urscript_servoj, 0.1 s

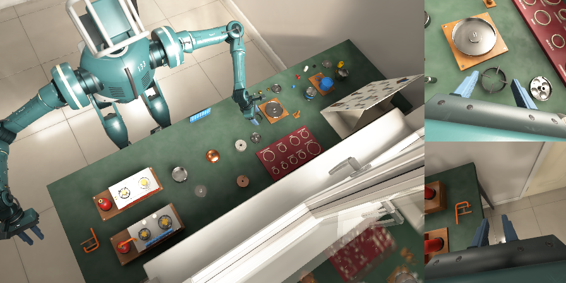R joints -6 72 19 90 -105 68 -5, 470 -579 133, 58 -1 -82, -2 -100 -1, 29. L joints 43 86 -67 110 -139 67 93, 415 525 26, 35 45 -82, 79 -61 0, 72. Torso joints 317. Base. Camera 826 -143 1299, -29 28 -92, 52 85 9
servoj([-0.0963, 1.2600, 0.3403, 1.5638, -1.8271, 1.1835, -0.0911]) # right
rq_move(188) # right
servoj([0.7588, 1.4979, -1.1708, 1.9279, -2.4268, 1.1612, 1.6179]) # left
rq_move(88) # left
set_torso([0.317])
set_base([0.000, 0.000, 0.0000])

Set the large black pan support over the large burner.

servoj([0.7467, 1.4800, -1.1778, 1.8888, -2.4406, 1.1341, 1.6145]) # left
set_base([0.000, 0.000, -0.0003])
